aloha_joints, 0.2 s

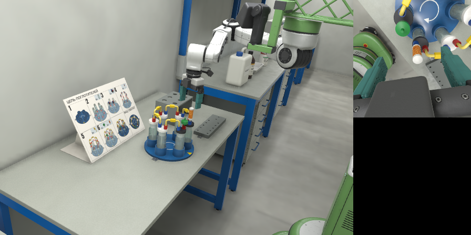R joints 25 96 -100 133 87 -78 34, 680 213 1070, 0 0 -100, 96 -29 0, 94. Torso joints 530. Base. Camera 80 1342 1583, 46 -78 -42, -83 -54 10
[0.442, 1.678, -1.754, 2.325, 1.522, -1.361, 0.601, 1.00, 0.530, 0.000, 0.000, 0.000]

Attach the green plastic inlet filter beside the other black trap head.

[0.566, 1.747, -1.666, 2.385, 1.623, -1.376, 0.623, 1.00, 0.527, 0.000, 0.000, 0.000]
